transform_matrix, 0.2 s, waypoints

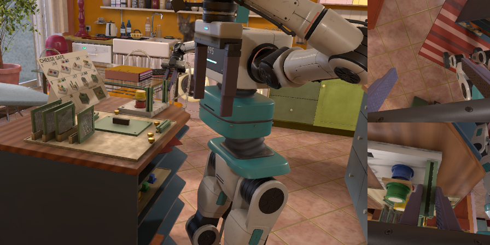R 91 -634 963, 46 54 -71, -76 65 0, 24. L 310 370 1170, 0 0 -100, 0 -100 0, 128. Base. Camera 618 1008 1356, -34 -88 -32, -94 34 5
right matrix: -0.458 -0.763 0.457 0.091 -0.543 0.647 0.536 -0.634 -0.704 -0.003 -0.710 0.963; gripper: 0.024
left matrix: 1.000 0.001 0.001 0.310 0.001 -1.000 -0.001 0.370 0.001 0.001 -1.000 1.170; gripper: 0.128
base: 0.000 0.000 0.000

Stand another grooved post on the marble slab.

right matrix: -0.467 -0.762 0.448 0.090 -0.550 0.648 0.528 -0.635 -0.693 0.000 -0.721 0.957; gripper: 0.015
left matrix: 1.000 0.001 0.001 0.310 0.001 -1.000 0.000 0.370 0.001 0.000 -1.000 1.170
